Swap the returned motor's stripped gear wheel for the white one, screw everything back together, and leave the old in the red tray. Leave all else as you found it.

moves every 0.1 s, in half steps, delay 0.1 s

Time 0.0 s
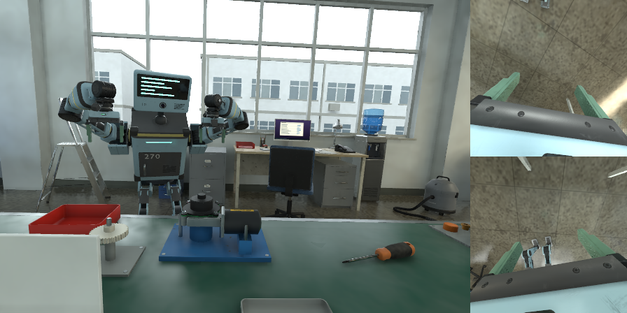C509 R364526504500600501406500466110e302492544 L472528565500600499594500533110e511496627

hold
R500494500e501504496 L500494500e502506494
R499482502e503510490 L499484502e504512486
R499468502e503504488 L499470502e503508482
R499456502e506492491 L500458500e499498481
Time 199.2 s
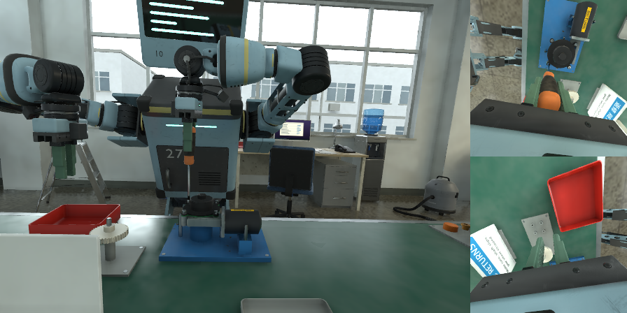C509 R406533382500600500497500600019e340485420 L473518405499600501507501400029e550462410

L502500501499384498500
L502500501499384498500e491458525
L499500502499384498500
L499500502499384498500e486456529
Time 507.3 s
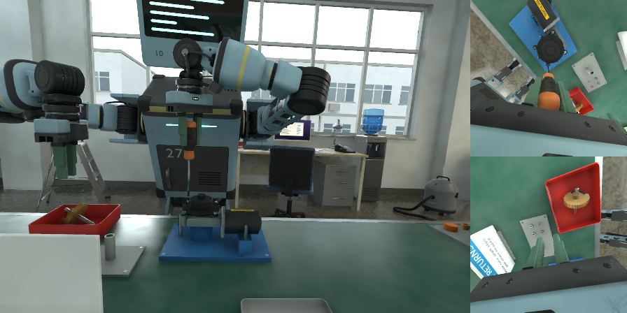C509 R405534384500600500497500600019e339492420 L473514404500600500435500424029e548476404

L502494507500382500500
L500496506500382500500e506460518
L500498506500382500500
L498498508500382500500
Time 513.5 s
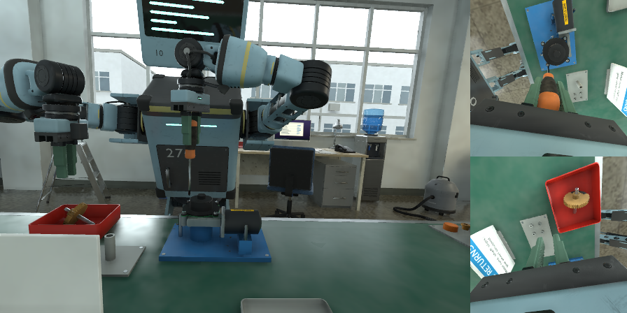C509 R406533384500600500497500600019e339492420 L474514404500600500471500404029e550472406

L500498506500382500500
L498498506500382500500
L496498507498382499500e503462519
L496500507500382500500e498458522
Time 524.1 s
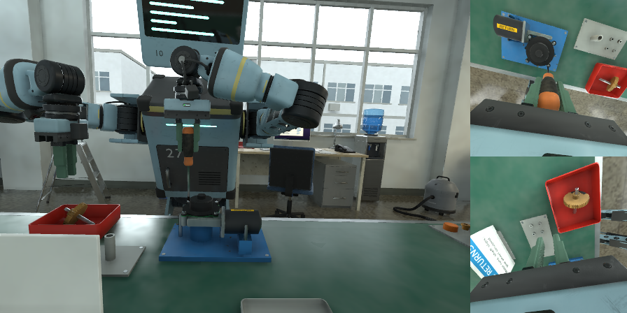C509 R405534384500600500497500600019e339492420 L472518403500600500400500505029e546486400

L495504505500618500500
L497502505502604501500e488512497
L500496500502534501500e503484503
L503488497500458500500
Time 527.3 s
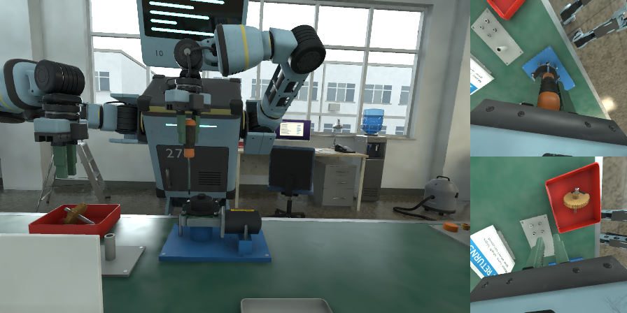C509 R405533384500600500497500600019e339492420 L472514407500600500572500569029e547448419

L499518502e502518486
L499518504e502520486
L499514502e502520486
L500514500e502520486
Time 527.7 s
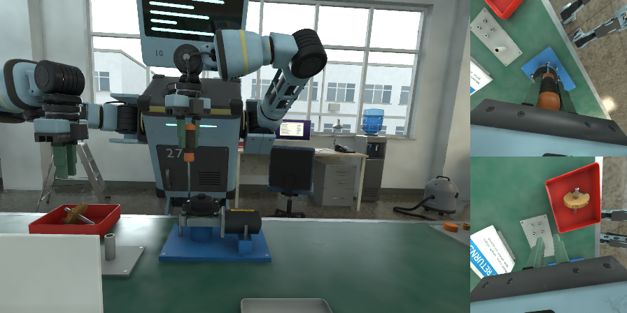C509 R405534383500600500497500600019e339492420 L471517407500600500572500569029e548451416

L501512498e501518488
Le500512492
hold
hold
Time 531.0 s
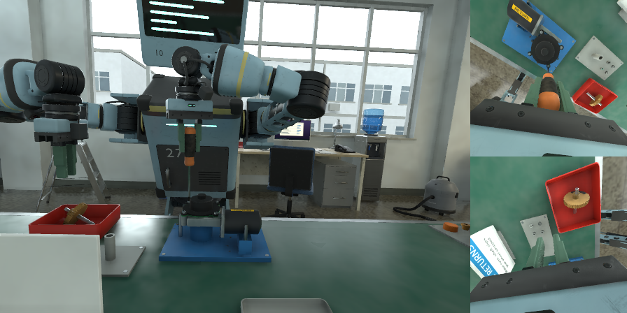C509 R405533383500600500497500600019e339492419 L473519403500600500408500461029e548479403

L499492502500510500500
L499490502
hold
hold
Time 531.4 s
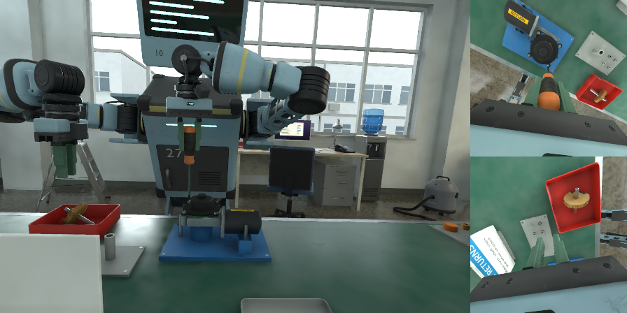C509 R406533383500600500497500600019e339492419 L473517404500600501405501469029e548477403

hold
R510490494504528493503 L501462498e498474508
R520478487508558486507 L497426495499500504500e500452516
R528468481513576483500 L486424476491502518500e510462517
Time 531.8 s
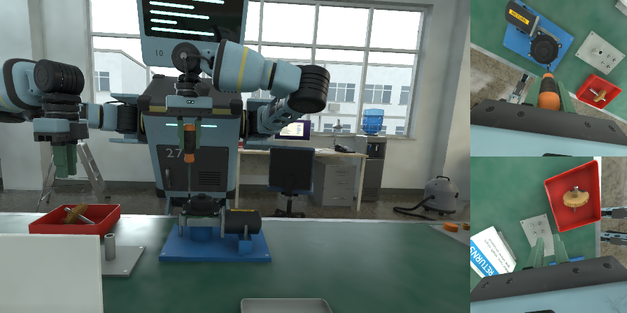C509 R407532382504600501511498599026e339491419 L473512403500600501405500469029e548471405

R535466478520588480503 L474448450483506535500e526492511
R538464475525594482500 L466484425475508547500
R536462474529594483504 L458516410469508556500
R536462474533592484500 L455536405465508561500
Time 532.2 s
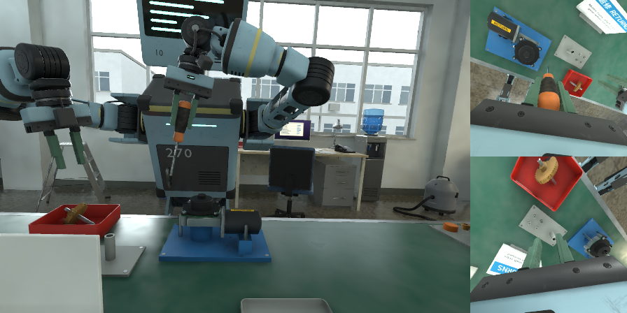C509 R414524378521597509568479570033e343489416 L466504391472595487408470475029e556477406

R533462476537590487503e516486488 L456544410464508559500
R535462476540590490500e515482490 L467552431472506544500
R535462476546588491503e518482488 L480556458480504530500
R535462476550586492500 L489536480490502516500
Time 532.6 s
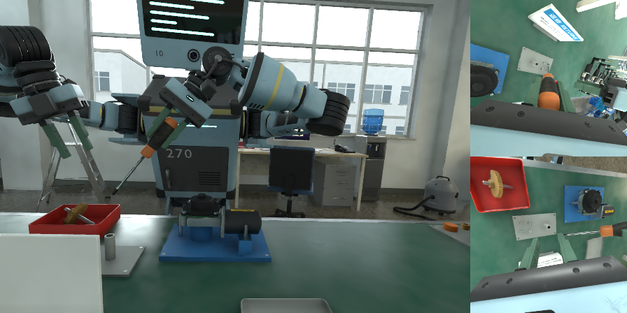C509 R421517373536592516592462512036e345487414 L459511375441575472424436489029e563493406

R535464476553584494504 L495514495
R539466479557580495500
R542472480561578496503
R552482483563574498500
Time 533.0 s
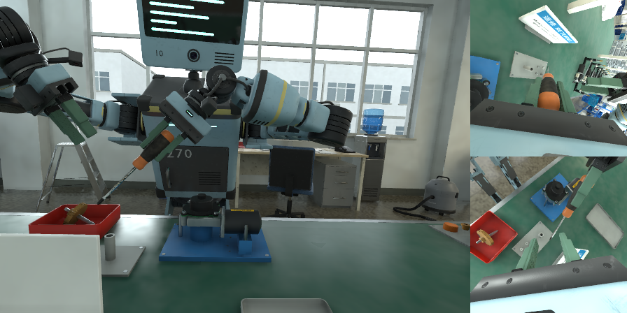C509 R429509368553582523575468442043e350484410 L457516373435570469429430492029e565498406

R559496489560564501500
R555518502539540500500
R546534512516516500500
R526528511504504499500
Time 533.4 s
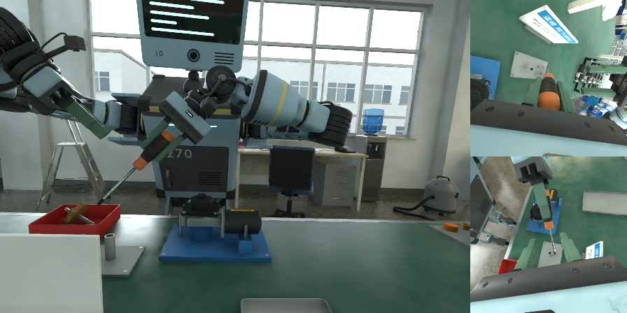C509 R441508366564571527540499408046e355484407 L457516373436570469428431492029e565498406

hold
hold
hold
hold
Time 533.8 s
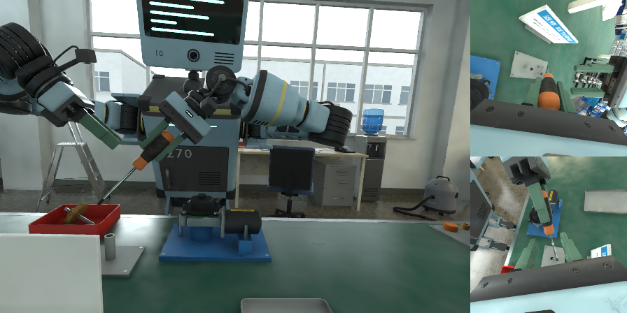C509 R444512367565571528538500408046e355486406 L457516373436570469428431492029e565498406

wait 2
R515516504
R532534511499500502495e510504492
R541544517e510506492
R537542516500500500497
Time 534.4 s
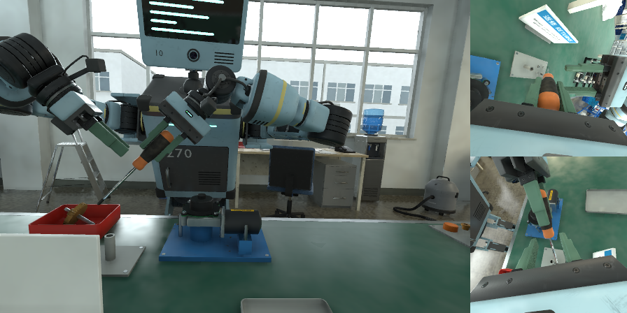C509 R449516369565571527539500408041e356486405 L457516373436570469428431492029e565498406

R527534513
R519520507
R509510504
hold
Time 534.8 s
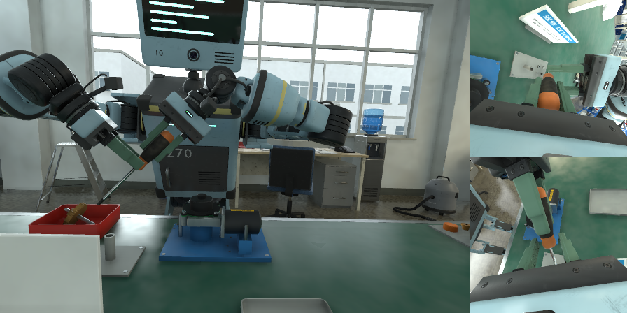C509 R454523371565571528539501408040e358489404 L457516373436570469428431492029e565498406

hold
hold
R501500498498500499460
hold
R500500500500500500500
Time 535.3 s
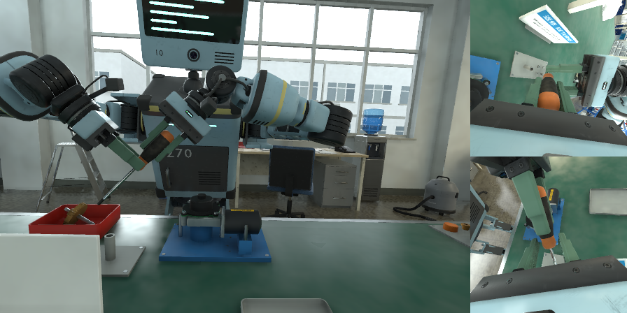C509 R454523371565571527539500408034e358489404 L457516373436570469428431492029e565498406

hold
hold
hold
L500500500500500500521
hold
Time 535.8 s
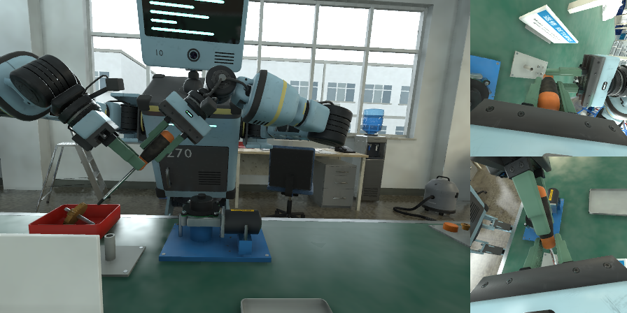C509 R454523371565571527539500408025e358489404 L457516373436570469428431492029e565498406

hold
hold
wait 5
B500502500
B500505500
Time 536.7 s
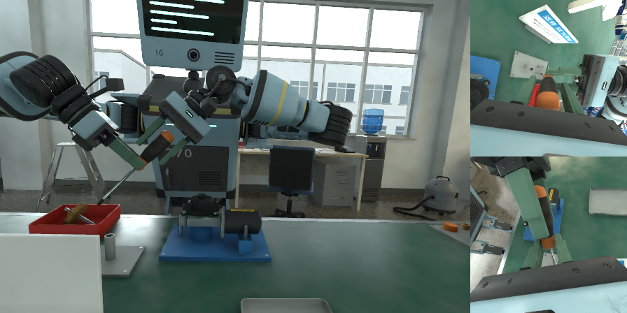C509 R454523371565571527539500408025e358489404 L457516373436570469428431492050e565498406

B500507500
B500509500
B500511500
B500514499
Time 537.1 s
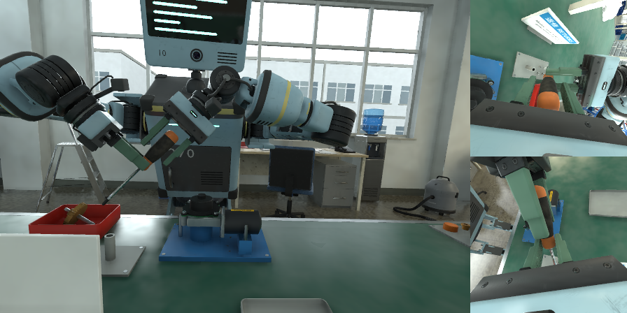C509 R458523371565571527539500408025e362489404 L460516373436570469428431492050e569498406

L502500501 B500516499
B500518500
B500519500
B500522499
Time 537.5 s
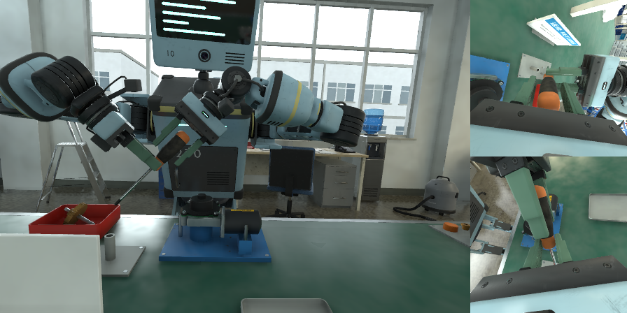C509 R464523371565571527538500408025e368489404 L467516373436570469428431492050e574498407

B500524499
B499526500
B499527500
B500529499
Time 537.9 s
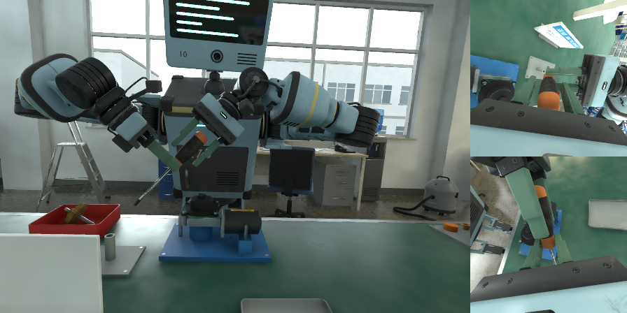C509 R474523372565571527538500408025e378489405 L477516374435570469428431492050e584498407

B500530499
B500532499
B500533499
B500535499
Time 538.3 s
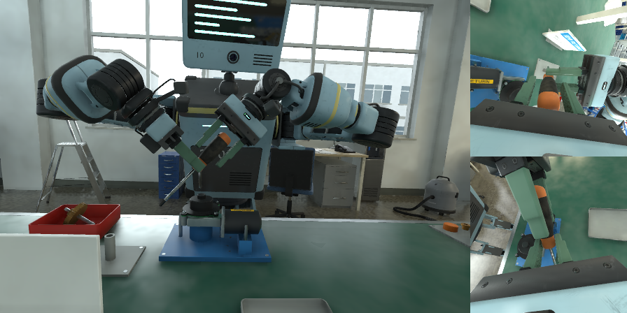C509 R487523373565571527538500408025e391489406 L489516375435570469428431493050e597498408

B500536499
B500537499
B500537499
B499538499
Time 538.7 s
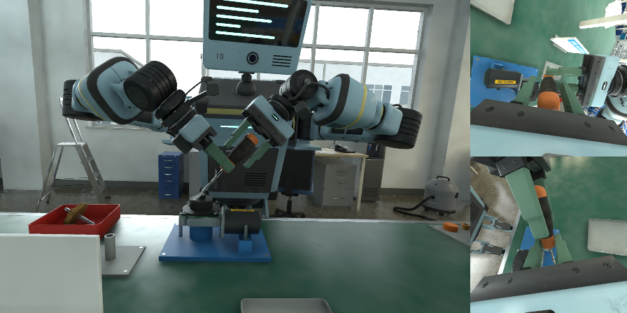C509 R502523374565571527538500407025e406489407 L505516375435570470428431493050e613498408

B499539499
B500540499
B500540499
B500540499
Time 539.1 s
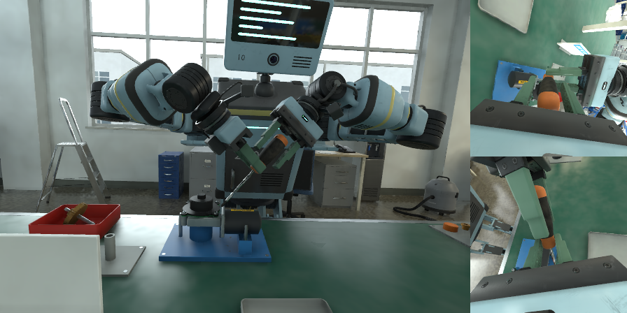C509 R518523375565571526538500407025e423489408 L521516376435570470428431493050e630498409

B500540499
B500540499
B499540499
B499540499
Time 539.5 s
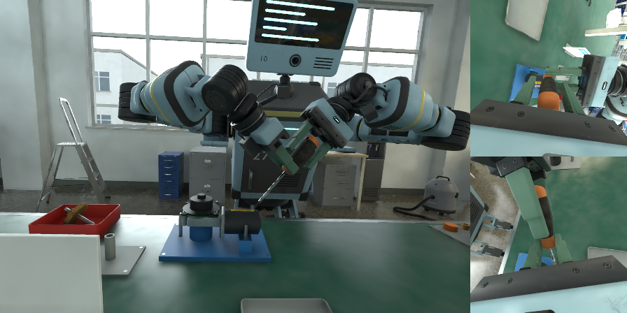C509 R536523375565571526537500407025e440489409 L539516377435570470428431493050e647498409

B500539499
B500538499
B500538499
B500537499
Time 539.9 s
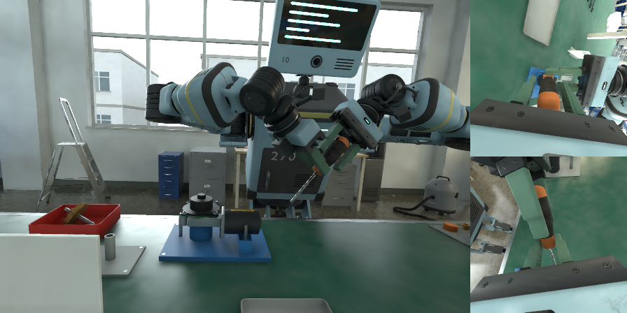C509 R553523376565571526537500407025e457489410 L555516378435570470428431493050e664498409

B500536499
B500535500
B500534500
B499533499
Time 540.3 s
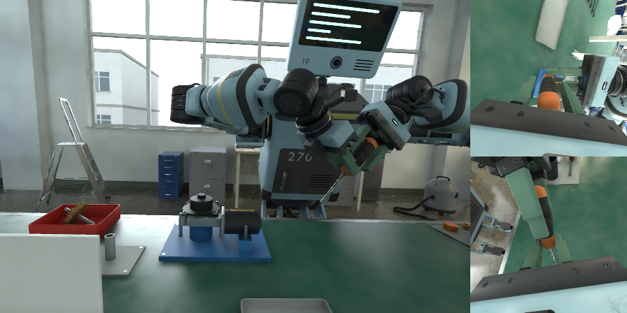C509 R570523377565571526537500407025e476489411 L573516378435570470428431494050e683498410

B499531499
B500530499
B500528499
B500526499
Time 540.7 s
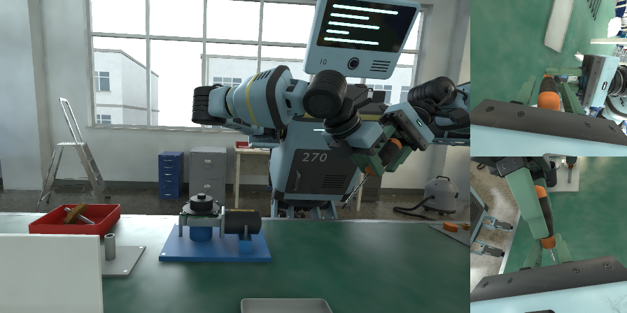C509 R583523377565571526536500407025e489489412 L586516379435570470428431494050e696498410

B500524500
B500523500
B500521499
B500519499
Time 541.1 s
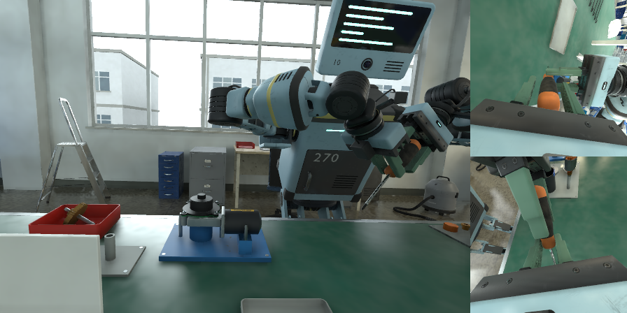C509 R593523378566571526536500407025e497489412 L595516379435570471428431494050e704498410

B500517500
B500514500
B500512500
B500510500
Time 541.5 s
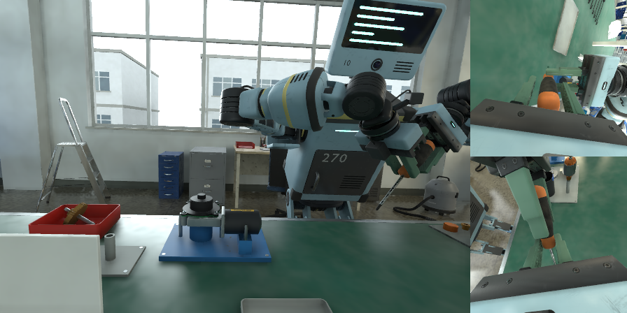C509 R600523378566571526536500407025e505489413 L603516380435570471428431494050e711498410

B500508499
B500506499
hold
hold
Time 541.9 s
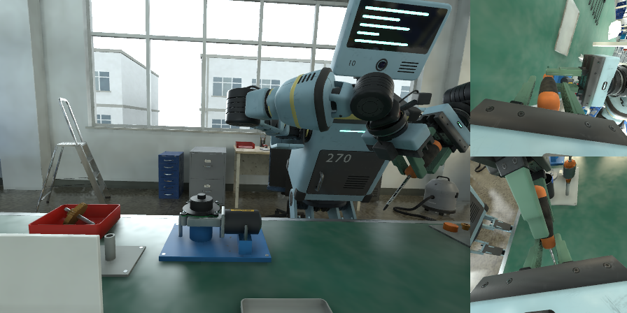C509 R604523378566571525536500407025e508489413 L606516380435570471428431494050e715498410

hold
L524472512
L552444524
L572422532
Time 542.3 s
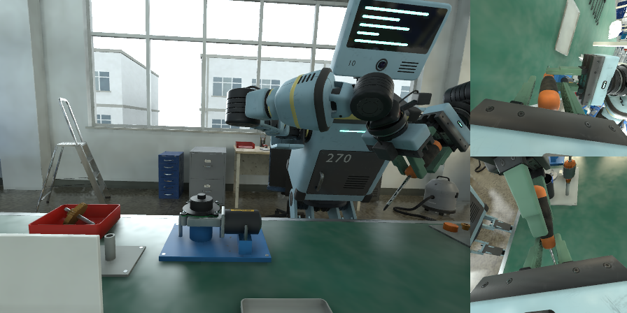C509 R603523378566571525536500407025e508489413 L610512381435570471428431494050e719496413

R499502502499500504500 L577416537
R493516504496502515500 L568424533
R485534509492504531500 L553442526502502501500
R478552513486506546500 L529468514
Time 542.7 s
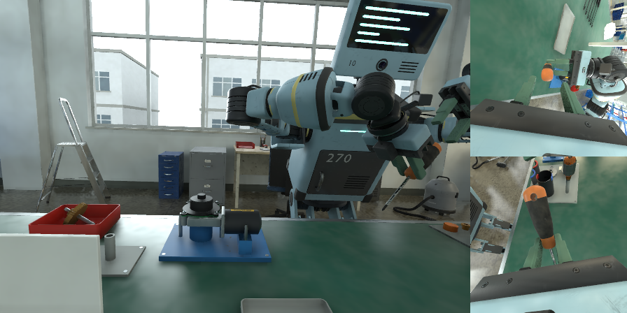C509 R603524378562575524536501407025e508487413 L624497387435570470428431494050e728491419

R473566516482508553500 L509490504
R469584515481510557500
R470596513484510554500
R476604512486506544500
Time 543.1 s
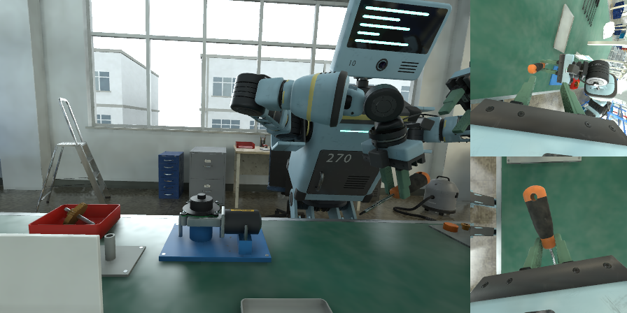C509 R597539381531595511529501404025e513479412 L628493389435570471428431494050e730489421

R481608507487504532500
R489608503493504519500e530526479
R495602503498502508500e524536481
R499580502e514534485 Le504492501
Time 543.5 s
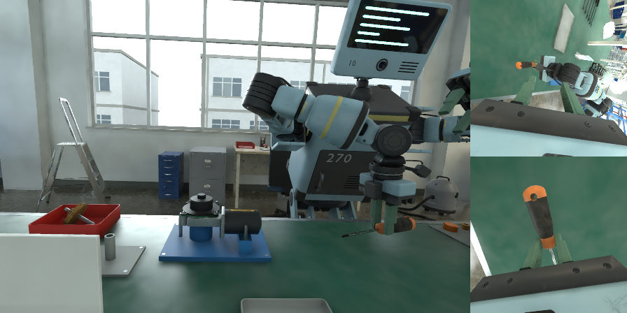C509 R593565383505600502525500403025e523484406 L627493389435570471428431494050e730489421

R500554500
R501524498
hold
hold
